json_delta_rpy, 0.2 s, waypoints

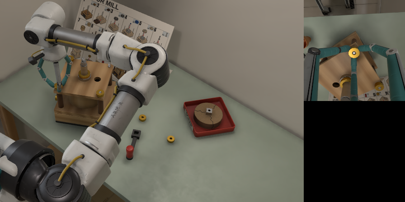R 464 162 182, 0 0 -100, 66 75 0, 22, tips 0 -18 199, 15 8 198, -16 8 198. Camera -316 -581 1272, 61 29 -74, 50 -86 7

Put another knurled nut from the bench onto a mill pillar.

{"arm": {"position": {"x": 0.7, "y": 0.4, "z": -0.2}, "rotation": {"roll": 0.0, "pitch": 0.1, "yaw": -35.0}, "grip": 0.04, "thumb": {"thumb_x": 0.0, "thumb_y": 11.7, "thumb_z": -3.1}, "index": {"index_x": -16.8, "index_y": -6.8, "index_z": -6.2}, "middle": {"middle_x": 14.9, "middle_y": -9.3, "middle_z": -5.6}}}
